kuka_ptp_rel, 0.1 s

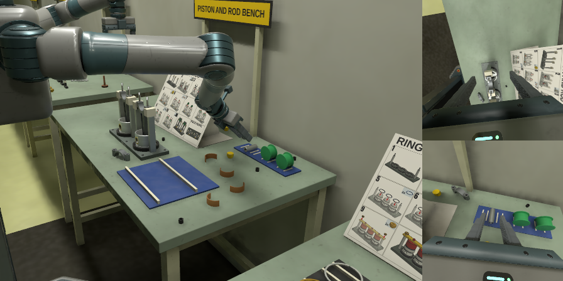R joints 91 24 -124 92 32 -48 -80, 796 -121 77, 71 7 -71, 9 -100 0, 42. L joints 93 65 -73 116 100 -107 145, 501 380 329, 0 0 -100, 100 3 0, 100. Torso joints 798. Base. Camera -30 -1171 604, 50 78 -38, 84 -54 1

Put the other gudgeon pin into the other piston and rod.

R: PTP_REL {A1 -0.29, A2 -0.11, A3 0.01, A4 -0.33, A5 -0.20, A6 0.13, A7 0.05}
